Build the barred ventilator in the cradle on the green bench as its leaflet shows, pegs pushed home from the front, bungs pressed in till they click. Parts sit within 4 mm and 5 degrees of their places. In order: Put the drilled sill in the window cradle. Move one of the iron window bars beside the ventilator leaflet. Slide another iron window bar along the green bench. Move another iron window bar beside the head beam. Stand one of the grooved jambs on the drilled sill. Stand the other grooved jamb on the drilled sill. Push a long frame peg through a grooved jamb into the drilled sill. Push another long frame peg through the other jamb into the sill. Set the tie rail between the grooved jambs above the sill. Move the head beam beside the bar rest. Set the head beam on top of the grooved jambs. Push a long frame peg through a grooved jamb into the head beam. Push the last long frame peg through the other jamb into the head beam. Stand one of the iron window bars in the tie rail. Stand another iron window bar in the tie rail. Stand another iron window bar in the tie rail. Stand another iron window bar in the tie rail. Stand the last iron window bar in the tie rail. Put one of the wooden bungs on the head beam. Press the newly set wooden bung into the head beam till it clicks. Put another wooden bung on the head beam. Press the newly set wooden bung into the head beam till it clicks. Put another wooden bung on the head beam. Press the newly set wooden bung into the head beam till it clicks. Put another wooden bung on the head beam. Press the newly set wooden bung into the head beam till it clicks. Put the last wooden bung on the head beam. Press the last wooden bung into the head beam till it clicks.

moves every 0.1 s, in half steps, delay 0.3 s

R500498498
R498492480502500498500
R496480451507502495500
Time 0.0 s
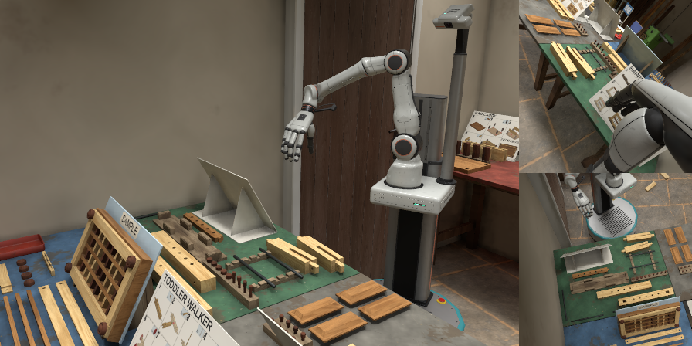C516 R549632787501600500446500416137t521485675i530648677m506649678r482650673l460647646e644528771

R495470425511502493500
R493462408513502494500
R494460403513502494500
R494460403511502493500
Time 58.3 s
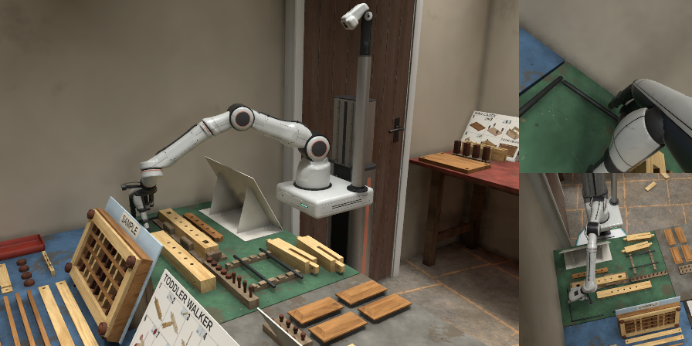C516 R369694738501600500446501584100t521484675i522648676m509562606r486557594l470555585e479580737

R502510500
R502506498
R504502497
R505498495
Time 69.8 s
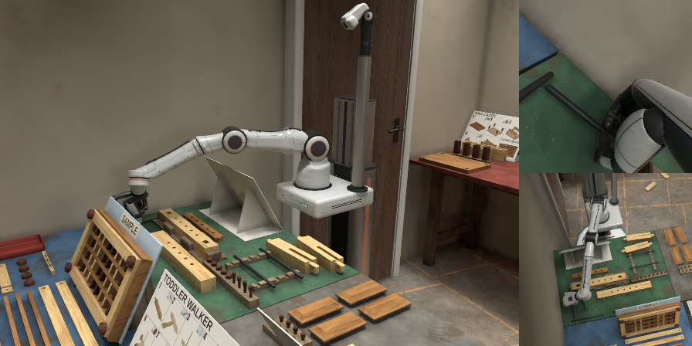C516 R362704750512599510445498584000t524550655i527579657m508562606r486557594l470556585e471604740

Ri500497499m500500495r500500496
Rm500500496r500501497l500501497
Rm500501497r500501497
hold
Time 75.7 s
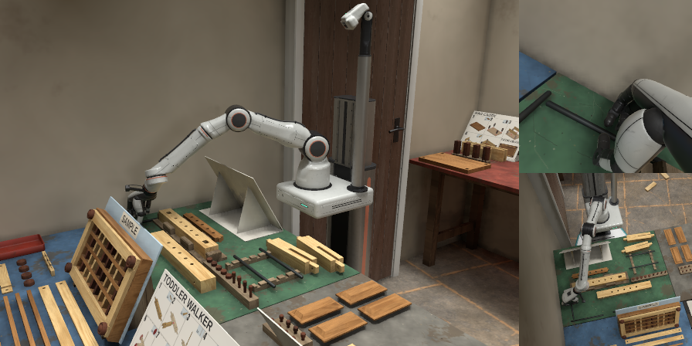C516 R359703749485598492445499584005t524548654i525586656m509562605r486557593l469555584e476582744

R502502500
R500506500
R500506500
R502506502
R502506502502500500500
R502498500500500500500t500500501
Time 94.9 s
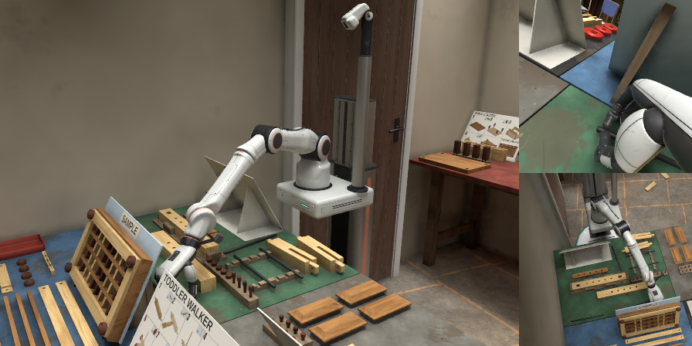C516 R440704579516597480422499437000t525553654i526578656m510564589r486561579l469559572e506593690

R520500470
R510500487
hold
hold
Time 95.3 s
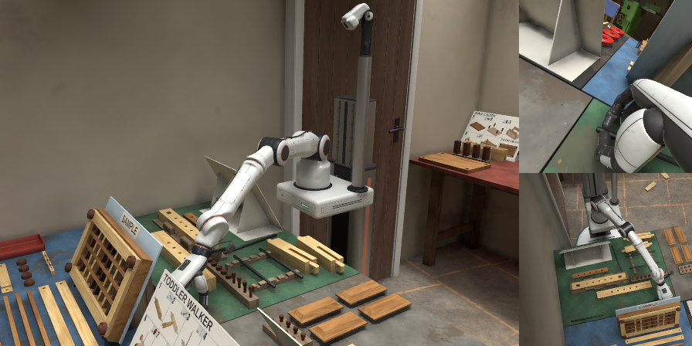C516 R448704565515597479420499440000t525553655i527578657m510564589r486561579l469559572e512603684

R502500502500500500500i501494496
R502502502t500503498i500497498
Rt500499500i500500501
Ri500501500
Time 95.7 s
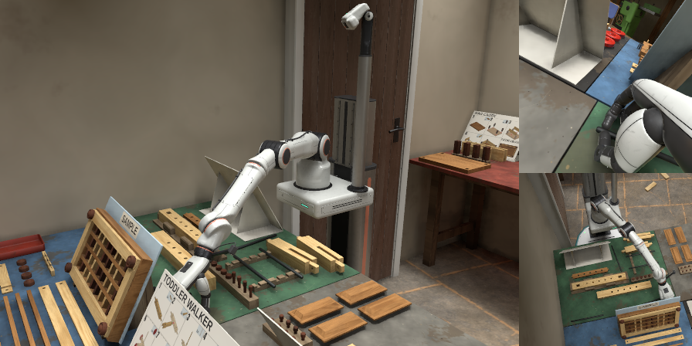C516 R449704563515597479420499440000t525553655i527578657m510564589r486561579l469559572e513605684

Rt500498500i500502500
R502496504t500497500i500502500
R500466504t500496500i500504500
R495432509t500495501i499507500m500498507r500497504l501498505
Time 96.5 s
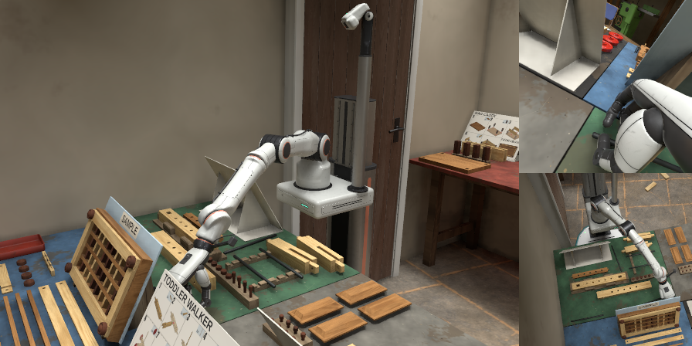C516 R449695564514597479420499440006t524547655i526586657m510562593r486559582l469558575e513600684

R450490597512500499500r500500503l501500502
R448492596510500501500m500500502r500500503l501499503
R444494596510500501500r500500503l501500502
R442496594510502501500r500499502l501500502
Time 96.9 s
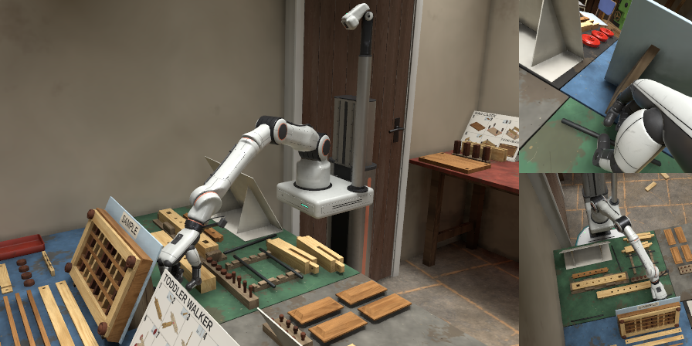C516 R439689583513598486420502440006t524547655i526586657m509562604r486558590l469556581e510584692

R438494593508502503500
R439492591508502503500
R441494589508502503500
R441494589508502503500
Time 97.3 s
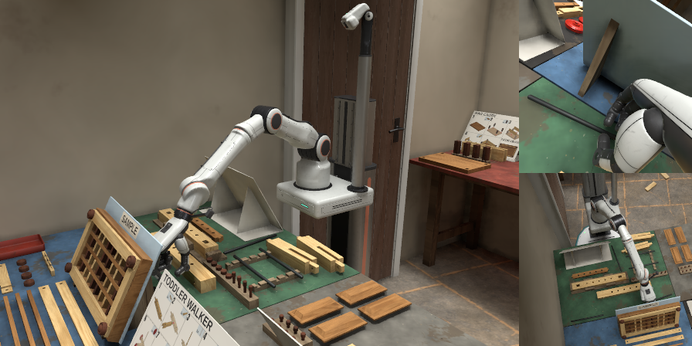C516 R427688603511599491420504441006t524547655i526586657m509562605r486557593l470556584e505576700

R440494591508502503500
R442492592508502503500
R442494592508502503500
R442496592507504505500
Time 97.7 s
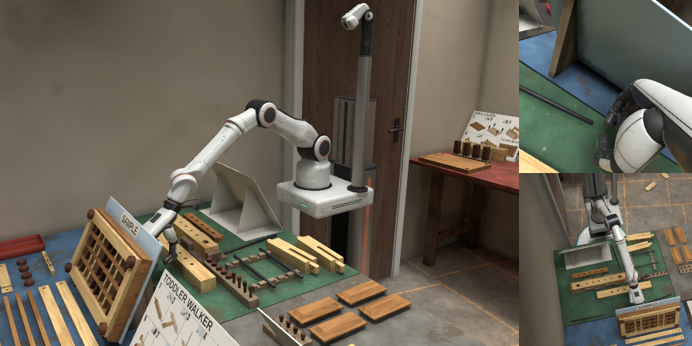C516 R413687623509600496419505442006t524547655i526586657m509562605r486557594l470556585e500571708

R443498590505504505500
R443498588505502505500
R437500585507502505500
R436502583507502505500
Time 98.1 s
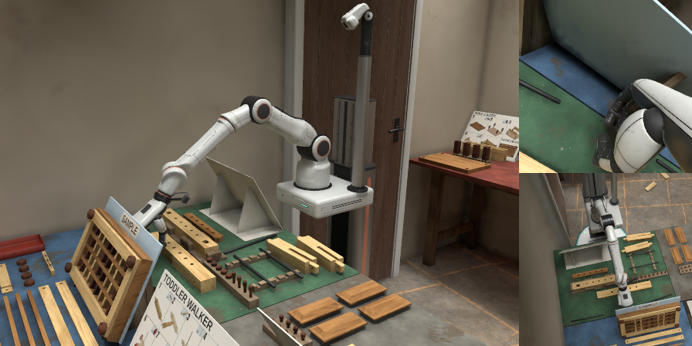C516 R400686643506600501417505444006t524547655i526586657m509562605r486557594l470556585e496569716

R432504582507502505500
R428506580505502505500
R426506578505502505500
R427506574505502507500
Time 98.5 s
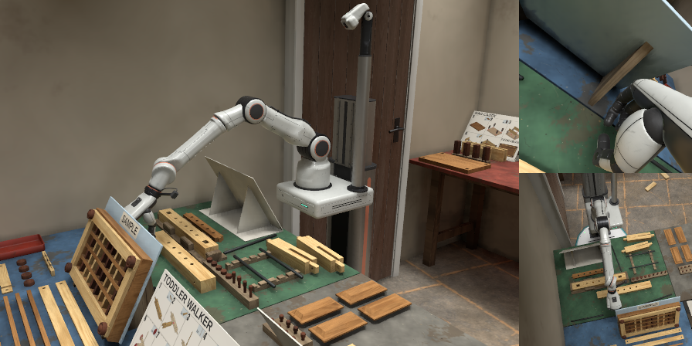C516 R386687661503600505416505445006t524547655i526586657m509562605r486557594l470556585e490570723

R427506572505502509500
R426506576505502509500
R426504578503502508500
R428506576503500508500
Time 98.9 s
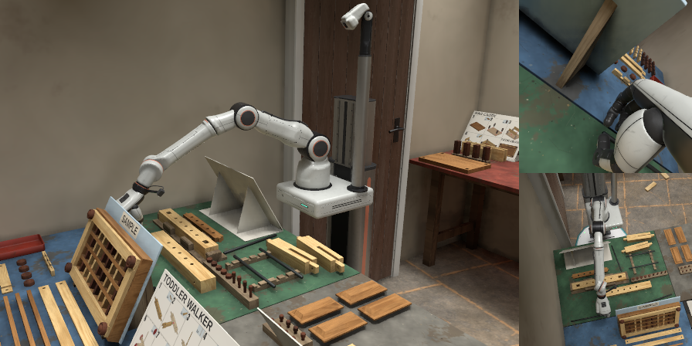C516 R370688678500600509416505447006t524547655i526586657m509562605r486557594l470556585e483577729

R433514574503500510500
R443524568503500510500
R462534550
R480540528
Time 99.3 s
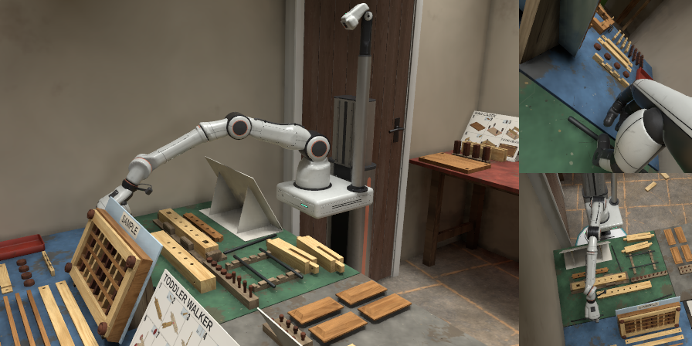C516 R353690695495599512415502447006t524547655i526586657m509562605r486557594l470556585e476588735

R493528511502500504500
hold
hold
hold
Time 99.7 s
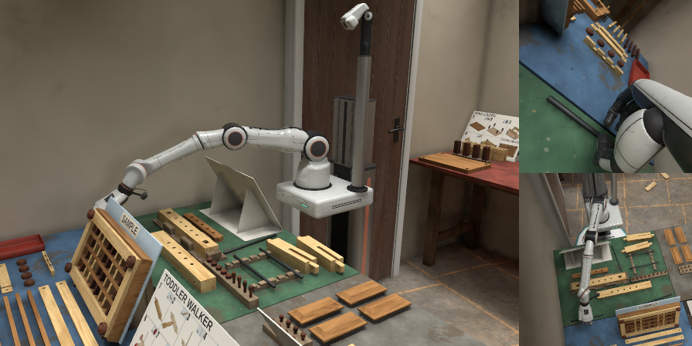C516 R345699705492599513415500447006t524547655i526586657m509562605r486557594l470556585e472601740

hold
hold
hold
R504496498
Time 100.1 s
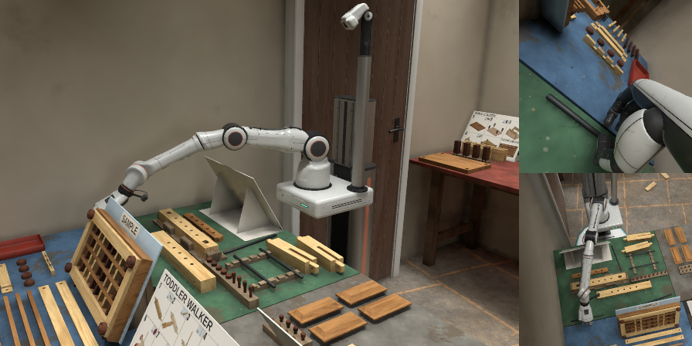C516 R345698705491599513415499447006t524547655i526586657m509562605r486557594l470556585e472600740

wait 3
R502500500
R502506500
R502508502498502500500
R502510502
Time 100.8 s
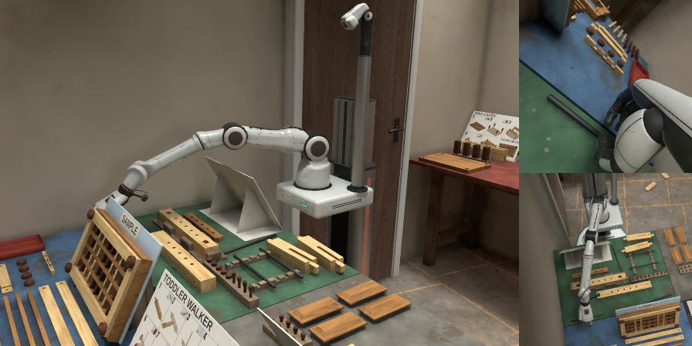C516 R345698704491599513415499447006t524547655i526586657m509562605r486557594l470556585e472600740

R502510502
R502510500500500502500
R502506500
R502506500
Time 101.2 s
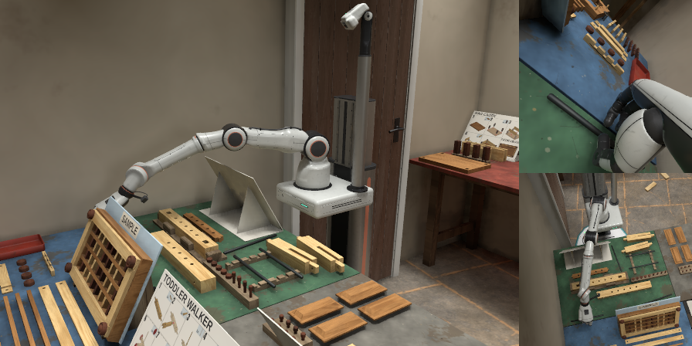C516 R345700704491599512415499448006t524547655i526586657m509562605r486557594l470556585e472601740

R502508500
R502508500
R502506500
R502506500i499500500
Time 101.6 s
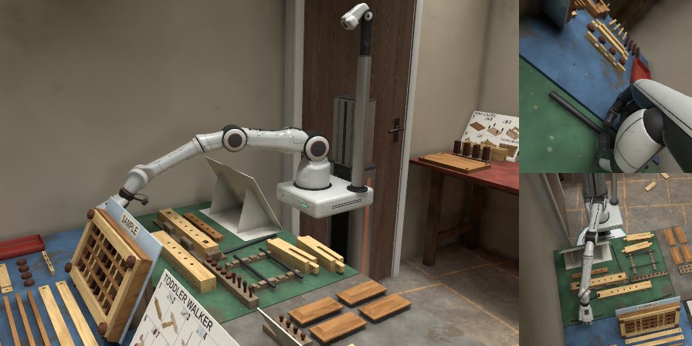C516 R345702704491599512415498448006t524547655i526586657m509562605r486557594l470556585e471602740

R502498500
R504496500
hold
hold
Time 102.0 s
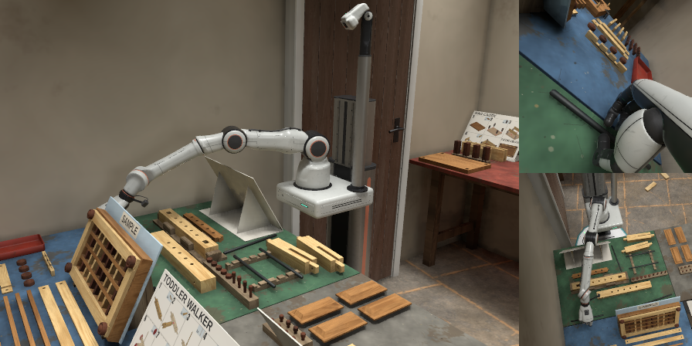C516 R345704704490599512415498448005t524547655i526585656m509562605r486557594l470556585e471604740

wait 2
Rt500503500i500497500
Rt500505500i501495500
R502500502i501495500
Rt500499500i501495500
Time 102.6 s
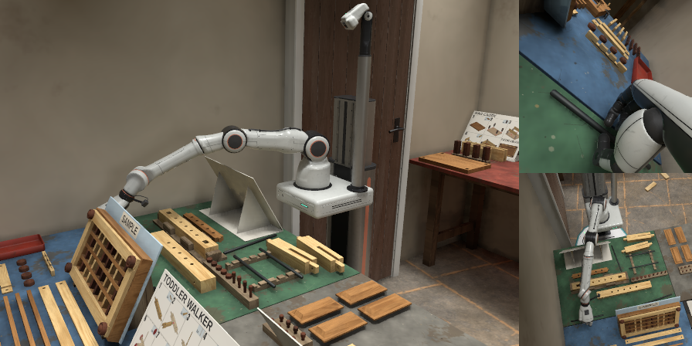C516 R345704704491599512415498448005t524547655i525586657m509562605r486557594l470556585e471603740

Ri500495500
Rt500499500i500499500
Rt500503498i500498498m500500499r500500499l500500499
Rt501507497i501496497m500500496r500500496l500500496
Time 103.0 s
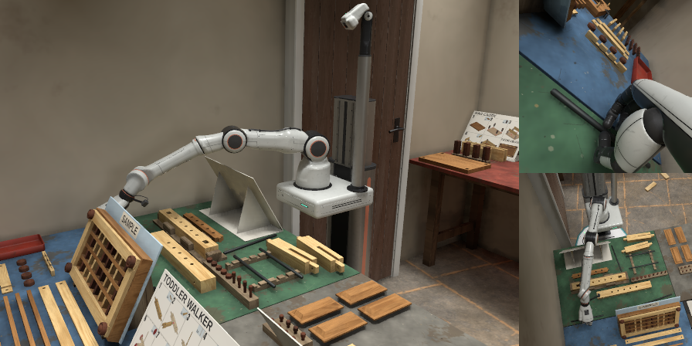C516 R345704704490599512415498448000t524550655i526580657m509562605r486557594l470556585e471603740

R502500500t501508497i501494497m500500495r500500496l501500496
Rt501506498m500500495r500500496l501501496
Rt501507497i501494497m500500495r500500496l501501496
R502500500t501508497i501493497m500500496r500501496
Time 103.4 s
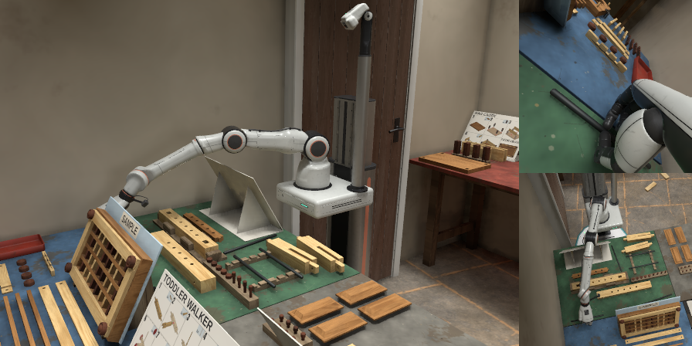C516 R345704705491599512415498448000t525551654i526578655m509562602r486557591l470556582e471603740

Rt500505498i500496498m500500496r500501496l500501497
Rt501506498i501495498m500500496r500501496l500501497
Rt501507498i501494498m500500496r500501496l500501497
R502498500t501508497i501493497m500501496r499501497l500501497
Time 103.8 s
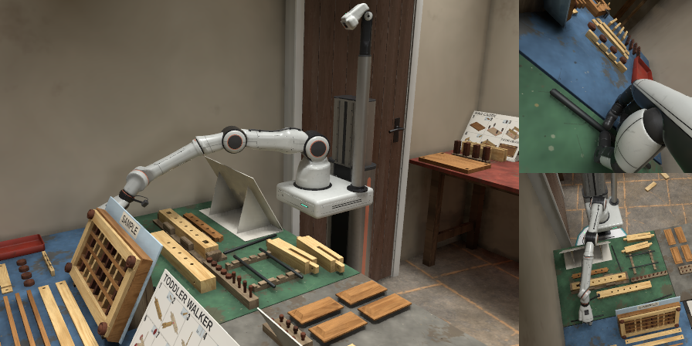C516 R345704705490599512415498448000t524551654i526578656m509562596r486557586l470557577e471604740

R502494500500498500500m500501497r499502498
R502490500m500502498r499502498l500501498
R502484500t501505498i501496498m500501498
R502476500t501504498r500502498
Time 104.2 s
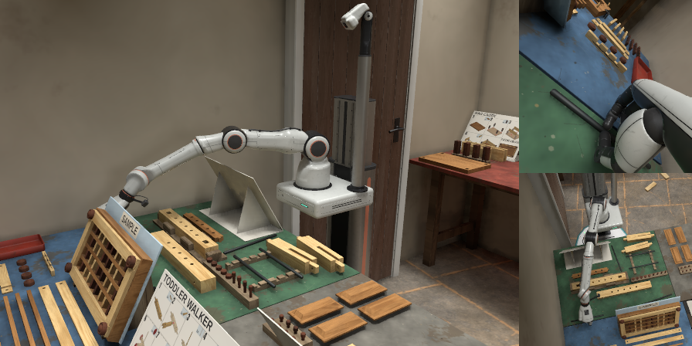C516 R345704704491599512415498447000t524552654i526578656m509563590r486559581l469559573e471604740

R502470500t501505498r500502499
R504464500t501506497i501495497
R506460503t501507497i501494497
R507454505t501508496i501493496
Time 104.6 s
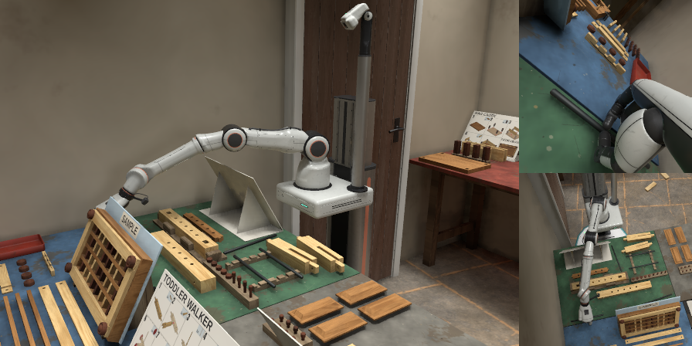C516 R345701704490599512415498447000t525552654i526578656m509564589r486561579l469559572e471602740

R513448508
R515448508t500509496i501492496
R511464505
hold
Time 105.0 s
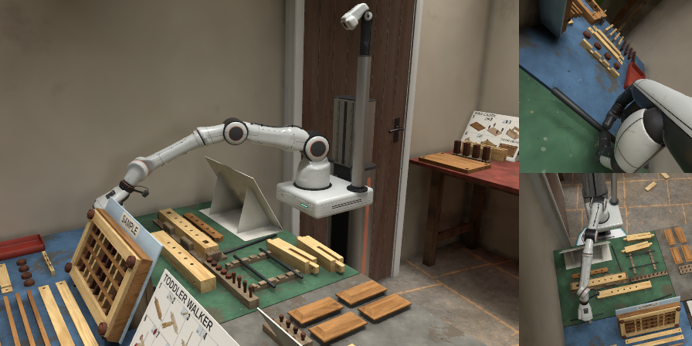C516 R346693705490599512415498447000t525552655i526578656m509564588r486561579l469559572e473595741

hold
hold
R515478510
R533460514
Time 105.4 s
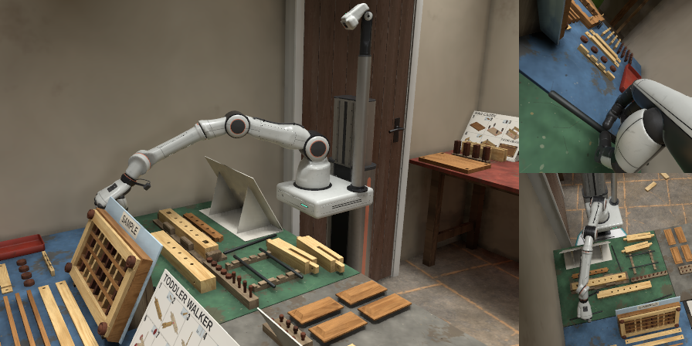C516 R347687706490599512415498447000t524552654i526578657m509564588r486561579l469559572e474588741

R548444502502500500500
R561448477
R565460443
R564474419
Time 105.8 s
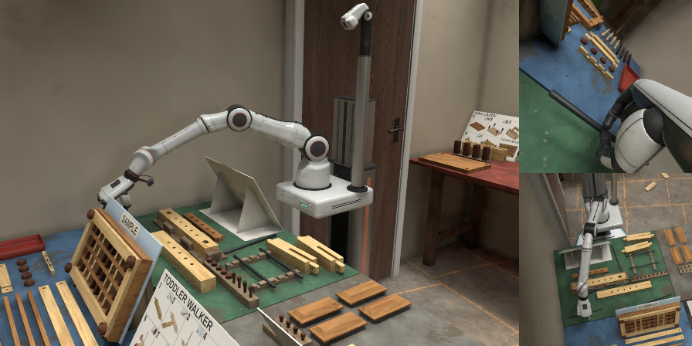C516 R352682708490599512415498447000t524552654i526578657m509564588r486561579l469559572e477581742

R560486407
R558490406500498496500
R560490405
R560490407
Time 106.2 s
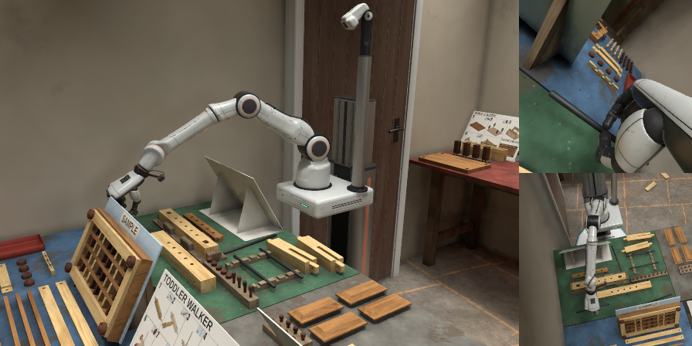C516 R365675695490599513415498447000t524552654i526578657m509564588r486561579l469559572e485567738

R561492411
R563492411
R567496413
R569498414
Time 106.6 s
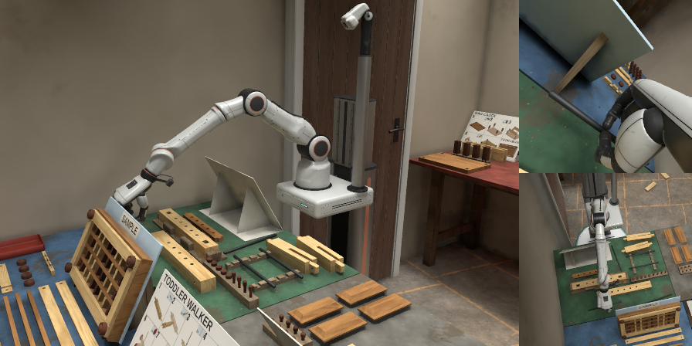C516 R378674674491599513415499447000t524552654i526579657m509564588r486561579l469559572e491564729

R568498418
R570500418
R570502418t502508496
R572504420
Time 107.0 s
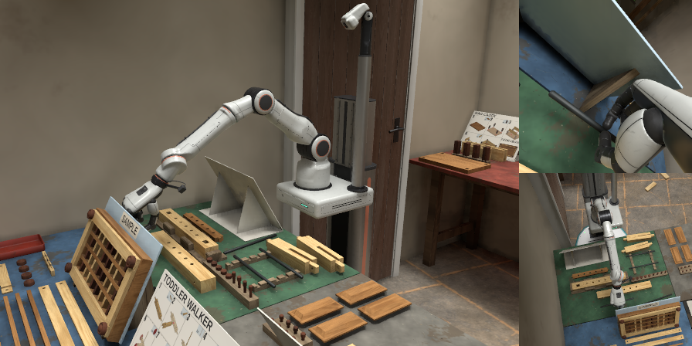C516 R392674655491599513415499447000t524552654i526579657m509564588r486561579l469559572e498561721

R574506420
R574508422498502500500
R574508422
R576508423
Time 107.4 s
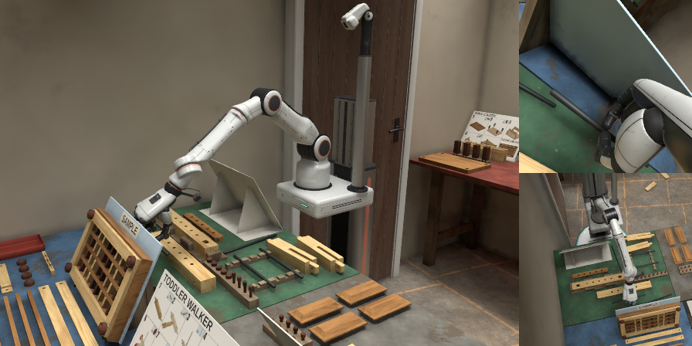C516 R407675636491599513416499447000t524552655i526578657m509564588r486561579l469559572e505561713

R574506422500502500500
R576508425
R577508427502502500500
R579508427504504502500
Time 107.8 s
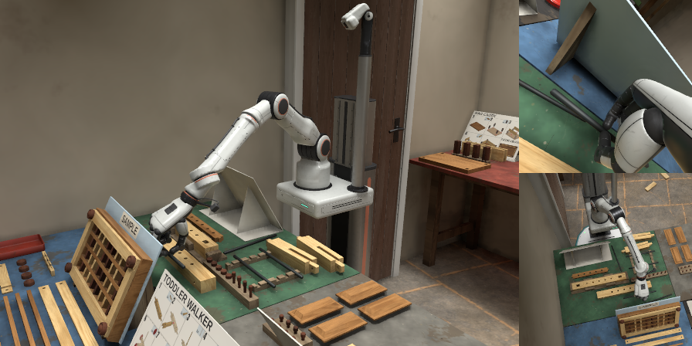C516 R424677618491599512415499448000t524552655i526578657m509564588r486561579l469559572e511563704

R576516435504504502500
R569526444504502502500
R551538460
R529540479
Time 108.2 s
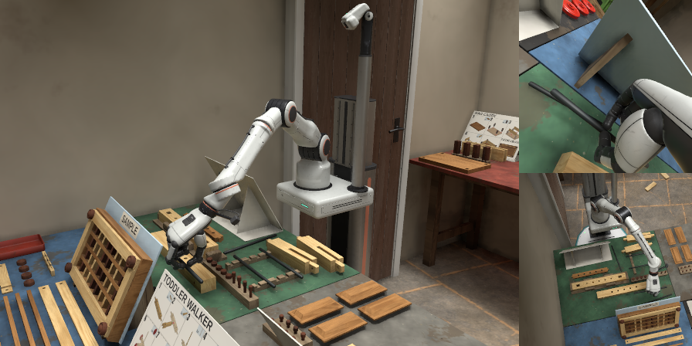C516 R440680602490598515413499450000t524552655i526578657m509564588r486561579l469559572e518568695

R510524497500500500500
hold
hold
R502496502
